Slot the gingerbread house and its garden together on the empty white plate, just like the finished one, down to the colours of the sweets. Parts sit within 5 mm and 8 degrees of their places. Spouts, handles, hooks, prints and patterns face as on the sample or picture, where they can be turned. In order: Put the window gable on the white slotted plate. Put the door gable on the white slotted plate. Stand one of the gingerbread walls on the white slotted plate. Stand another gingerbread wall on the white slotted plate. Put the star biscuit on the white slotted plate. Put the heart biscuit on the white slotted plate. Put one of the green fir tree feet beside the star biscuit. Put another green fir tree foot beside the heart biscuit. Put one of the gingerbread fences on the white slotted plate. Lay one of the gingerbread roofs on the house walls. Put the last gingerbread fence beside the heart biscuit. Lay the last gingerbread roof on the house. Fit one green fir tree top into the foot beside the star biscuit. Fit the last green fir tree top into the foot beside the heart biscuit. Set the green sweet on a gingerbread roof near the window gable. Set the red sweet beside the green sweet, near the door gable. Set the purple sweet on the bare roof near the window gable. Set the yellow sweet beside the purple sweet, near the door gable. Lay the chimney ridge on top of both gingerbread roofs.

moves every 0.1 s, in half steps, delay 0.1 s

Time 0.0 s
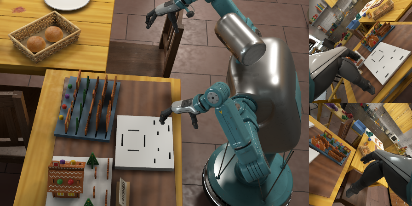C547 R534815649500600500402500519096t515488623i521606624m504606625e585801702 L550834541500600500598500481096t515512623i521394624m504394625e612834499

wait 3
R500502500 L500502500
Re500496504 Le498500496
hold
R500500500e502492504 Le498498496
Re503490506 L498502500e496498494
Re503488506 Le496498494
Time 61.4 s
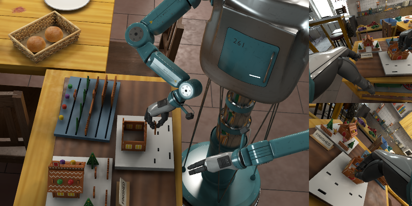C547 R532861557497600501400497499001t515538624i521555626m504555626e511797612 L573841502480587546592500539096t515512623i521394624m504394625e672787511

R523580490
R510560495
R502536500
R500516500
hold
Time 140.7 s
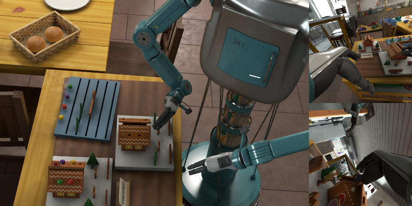C547 R532866563439545435506421440015t516532624i521561625m504561625e517810632 L573841502480587546592500539096t515512623i521394624m504394625e672787511

hold
Rt500498501i500502501m500499500
Rt499489503i499513503m500494496
Rt499474503i497528502m501482476
Rt500466500i496537498m502483460
Rt500467496i495530495m502492460
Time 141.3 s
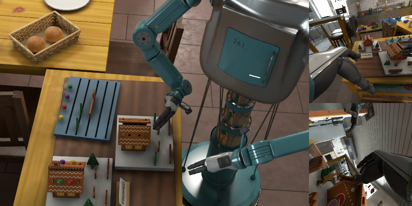C547 R533866563439545435506420440028t515521627i520576628m505552616e517810632 L573841502480587546592500539096t515512623i521394624m504394625e672787511

Rm501499478
Rm500500492
Rm500501496
hold
R500492500t501505501i500493501
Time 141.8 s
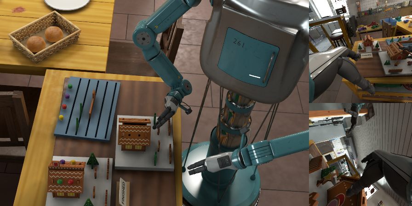C547 R533866563439545435506420440070t515488623i515603624m506543577e517810632 L573841502480587546592500539096t515512623i521394624m504394625e672787511

R500476500t501511501i500488501m500500499
R498450500500502498500t500513501i500489500
R494426501501506494500t500513500i500494499
R490410501501514486500t500512500i500493499e461458515
R482402504502522478500t500512500i500489500e465460513
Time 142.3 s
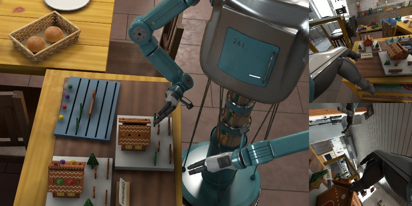C547 R532856563439547436503421439049t515502624i515590626m506544574e512805635 L573841502480587546592500539096t515512623i521394624m504394625e672787511

R468410505504528474500t500512500i500489500e469462517
R453428508504532472500t500511500i500488500e474464520
R439452511503534470500t500509500i500488500e478464520
R427480514503534468500t500509500i500487500e478466522
R419504515503534468500t500509500i500488500e480468524
